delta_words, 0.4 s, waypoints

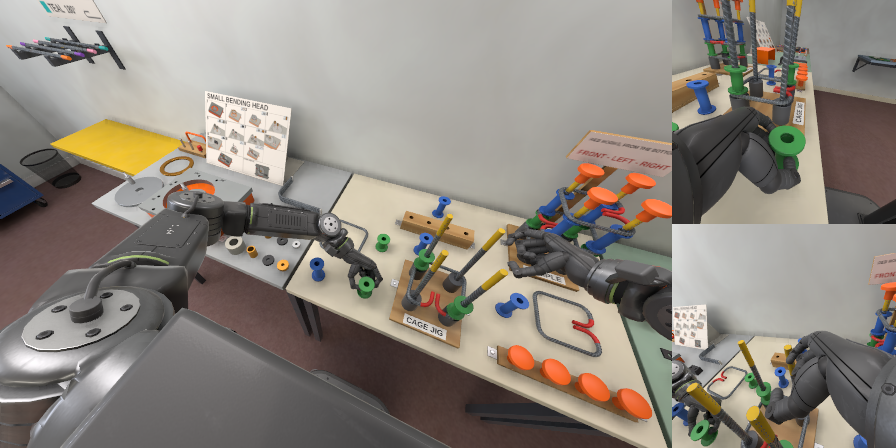R 322 368 226, -72 63 28, 36 0 93, 23, tips 13 14 91, 14 64 91, 5 36 62, -8 34 55, -18 33 50. L 80 583 245, 7 70 -71, -100 0 -10, 10, tips 15 -23 91, 15 -54 92, 5 -37 54, -8 -34 49, -18 -34 45. Base. Camera 642, 0 78 63, 100 0 0

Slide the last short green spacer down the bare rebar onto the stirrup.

R left 90 up 60 away 40 cw 5i500500500m500500500r500500499l500500500 L left 30 up 60 away 30 ccw 11 close 10t500498499i501505498m500500500r500500500l500500499 B499501500
